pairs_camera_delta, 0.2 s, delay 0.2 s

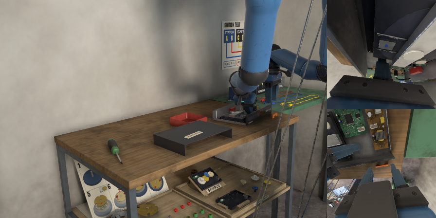R 520 -48 1527, 5 97 24, 67 -21 72, 52. L 420 19 1532, 41 67 61, -75 -13 65, 0. Base. Camera 427, -4 -97 -24

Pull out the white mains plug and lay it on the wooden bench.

R: position x=-60 y=-17 z=+68 rotation rx=-0.4 ry=-0.1 rz=+0.2 grip=-35 | L: position x=+0 y=+4 z=+1 rotation rx=-0.3 ry=+0.0 rz=+0.1 grip=+1 | base forward=+0 left=+0 turn_left=+0.0
